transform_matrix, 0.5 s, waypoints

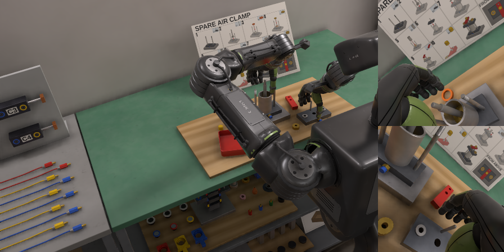R 438 -133 54, 0 0 -100, 100 3 0, 73, tips 15 3 124, 21 90 125, 4 91 125, -13 91 122, -28 92 108. L 524 0 155, 0 1 -100, -100 -2 0, 64, tips 14 -7 125, 21 -86 125, 4 -87 126, -12 -87 121, -27 -89 109. Base. Camera -442 588 910, 75 -22 -63, -38 -92 -12
right matrix: -0.029 1.000 0.003 0.438 1.000 0.029 0.001 -0.133 0.001 0.003 -1.000 0.054; gripper: 0.073; thumb: 0.015 0.003 0.124; index: 0.021 0.090 0.125; middle: 0.004 0.091 0.125; ring: -0.013 0.091 0.122; little: -0.028 0.092 0.108
left matrix: 0.021 -1.000 -0.003 0.524 -1.000 -0.021 0.013 0.000 -0.013 0.003 -1.000 0.155; gripper: 0.064; thumb: 0.014 -0.007 0.125; index: 0.021 -0.086 0.125; middle: 0.004 -0.087 0.126; ring: -0.012 -0.087 0.121; little: -0.027 -0.089 0.109
base: 0.000 0.000 0.000

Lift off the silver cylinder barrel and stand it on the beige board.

right matrix: -0.018 1.000 -0.007 0.469 0.906 0.020 0.422 -0.158 0.422 0.001 -0.907 0.106; middle: 0.004 0.090 0.125; little: -0.027 0.093 0.108
left matrix: 0.021 -1.000 -0.006 0.523 -1.000 -0.021 0.007 -0.002 -0.007 0.006 -1.000 0.116; gripper: 0.041; thumb: 0.015 -0.018 0.125; index: 0.021 -0.073 0.125; middle: 0.004 -0.074 0.126; ring: -0.012 -0.074 0.121; little: -0.027 -0.075 0.109
